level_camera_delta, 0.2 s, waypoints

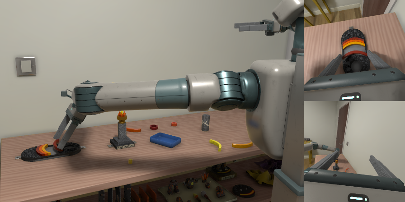R 410 9 1439, -99 7 12, 11 -8 99, 128. L -395 504 1206, -49 84 -23, -43 0 90, 103. Base. Camera 552, 0 25 97, 100 -2 0

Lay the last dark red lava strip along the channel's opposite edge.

R500500500500500500500 L500507500500500500493 B500500500
